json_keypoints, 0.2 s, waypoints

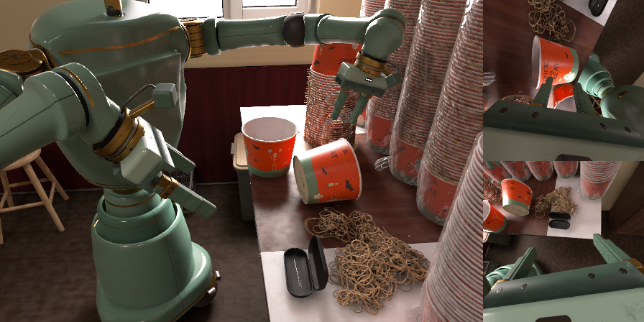R 598 -201 324, 32 59 -74, 88 -47 0, 110. L 592 288 265, -23 -20 -95, -60 -74 30, 40. Camera 948 -479 632, -58 63 -52, 75 67 -2
{"right": {"points": [559.7, -271.7, 413.1, 540.7, -170.3, 323.9, 654.8, -231.6, 324.0]}, "left": {"points": [619.7, 311.7, 379.7, 574.3, 265.7, 274.2, 610.3, 310.5, 256.3]}}

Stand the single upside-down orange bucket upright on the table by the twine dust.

{"right": {"points": [559.8, -270.9, 413.1, 540.3, -169.9, 323.4, 654.8, -231.3, 323.5]}, "left": {"points": [630.4, 330.5, 370.1, 591.3, 273.1, 267.7, 619.0, 322.4, 247.1]}}
